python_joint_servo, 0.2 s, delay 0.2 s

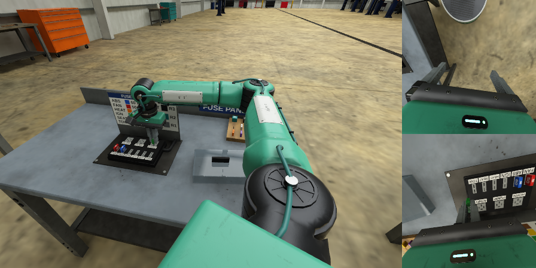R joints 86 70 -85 100 -91 91 -80, 561 -455 118, 0 0 -100, 94 34 0, 7. L joints 128 39 -97 108 -57 97 -111, 479 147 372, 0 0 -100, 0 100 0, 110. Torso joints 622. Base. Head -58 37. Camera 101 -75 576, 42 -68 -61, -85 -53 0
right.servo_j([1.494, 1.222, -1.481, 1.739, -1.596, 1.591, -1.402])
right.gripper.move(0.007)
left.servo_j([2.229, 0.675, -1.701, 1.882, -1.000, 1.688, -1.933])
left.gripper.move(0.110)
torso.move(0.622)
base.move(0.000, 0.000, 0.000)
head.move(-1.016, 0.649)

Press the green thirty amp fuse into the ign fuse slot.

right.servo_j([1.517, 0.982, -1.518, 1.491, -1.607, 1.571, -1.410])
right.gripper.move(0.000)
left.servo_j([2.232, 0.674, -1.698, 1.879, -0.996, 1.691, -1.933])
torso.move(0.619)
